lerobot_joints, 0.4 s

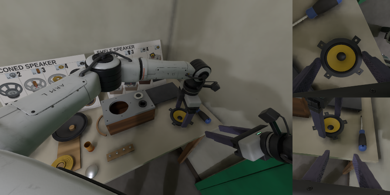R joints 12 46 -16 134 -128 78 6, 441 -172 114, 50 41 -76, 64 -77 1, 60. L joints 86 -2 -97 59 -90 82 -8, 520 -37 64, 0 1 -100, -94 -35 0, 108. Torso joints 365. Base. Head 18 46. Camera 147 25 536, 66 22 -72, 31 -95 0
{"right_j1.pos": 12.1, "right_j2.pos": 46.1, "right_j3.pos": -16.0, "right_j4.pos": 133.9, "right_j5.pos": -128.0, "right_j6.pos": 78.5, "right_j7.pos": 5.6, "right_grip.pos": 47, "left_j1.pos": 85.7, "left_j2.pos": -1.8, "left_j3.pos": -96.8, "left_j4.pos": 59.0, "left_j5.pos": -90.4, "left_j6.pos": 82.5, "left_j7.pos": -8.3, "left_grip.pos": 84, "t1.pos": 365.4, "forward.pos": 0.0, "left.pos": 0.0, "turn_left.pos": 0.0, "pan.pos": 18.2, "tilt.pos": 45.9}

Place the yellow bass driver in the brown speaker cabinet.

{"right_j1.pos": 12.1, "right_j2.pos": 46.1, "right_j3.pos": -16.0, "right_j4.pos": 134.0, "right_j5.pos": -128.1, "right_j6.pos": 78.5, "right_j7.pos": 5.6, "right_grip.pos": 47, "left_j1.pos": 92.9, "left_j2.pos": 2.3, "left_j3.pos": -92.7, "left_j4.pos": 65.1, "left_j5.pos": -86.4, "left_j6.pos": 88.7, "left_j7.pos": 4.5, "left_grip.pos": 77, "t1.pos": 365.7, "forward.pos": 0.0, "left.pos": 0.0, "turn_left.pos": 0.0, "pan.pos": 18.1, "tilt.pos": 45.9}
